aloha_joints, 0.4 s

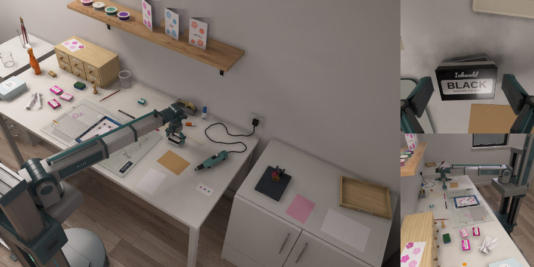R joints 19 90 148 150 0 -89 -19, 766 -249 784, 0 0 -100, 0 -100 0, 96. Torso joints 528. Base. Camera -398 -1046 2303, 61 33 -72, 53 -85 6
[0.335, 1.562, 0.148, 0.150, 0.000, -1.562, -0.335, 1.00, 0.528, 0.000, 0.000, 0.000]

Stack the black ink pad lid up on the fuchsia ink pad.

[0.335, 1.563, 0.148, 0.150, 0.000, -1.563, -0.335, 0.59, 0.528, 0.000, 0.000, 0.000]
